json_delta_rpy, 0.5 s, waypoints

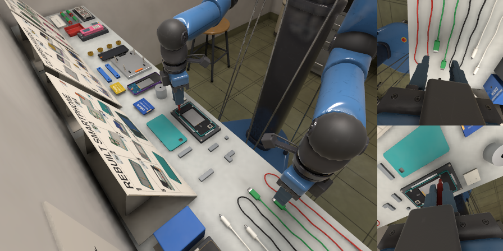R 403 -87 98, 0 1 -100, -32 -95 0, 13. L 396 332 102, 0 0 -100, 100 -1 0, 43. Base. Camera 693 349 605, -38 -50 -78, -78 63 -2

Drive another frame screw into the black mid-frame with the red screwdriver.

{"right": {"position": {"x": 0.1, "y": 0.0, "z": -2.2}, "rotation": {"roll": -0.1, "pitch": -0.3, "yaw": -49.1}, "grip": 0.00}, "left": {"position": {"x": 0.1, "y": 0.0, "z": -0.1}}, "base": {"forward": -0.1, "left": 0.1, "turn_left": 0.0}}
